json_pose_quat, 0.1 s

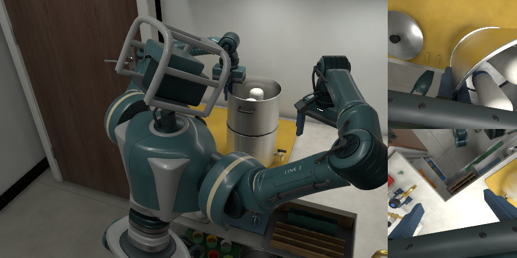R 328 -257 353, 0 0 -100, 0 100 0, 110. L 438 177 264, -1 -1 -100, 44 -90 1, 4. Base. Camera -426 -634 951, 53 63 -57, 74 -67 -4
{"right": {"position": [0.328, -0.257, 0.353], "rotation": [0.000, 0.000, -1.000, -0.001], "gripper": 0.110}, "left": {"position": [0.438, 0.177, 0.264], "rotation": [0.005, 0.974, 0.226, -0.005], "gripper": 0.004}, "base": [0.000, 0.000, 0.000]}

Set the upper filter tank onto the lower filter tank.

{"right": {"position": [0.327, -0.257, 0.353]}, "left": {"position": [0.438, 0.177, 0.260], "rotation": [0.019, 0.974, 0.225, -0.006], "gripper": 0.000}}
